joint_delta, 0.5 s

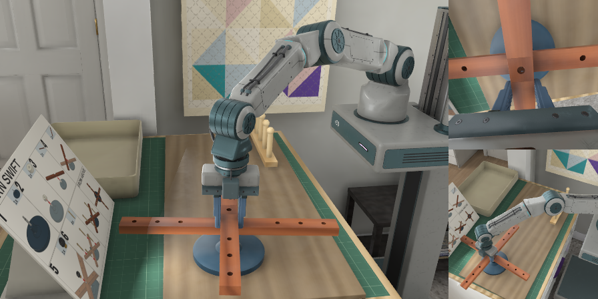R joints -33 69 17 44 -18 68 -35, 608 449 920, 1 0 -100, -99 15 -1, 36. Torso joints 585. Base. Camera 734 1203 1418, -14 -91 -40, -99 14 1

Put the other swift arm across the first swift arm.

R500510500501500491498465 B500500500
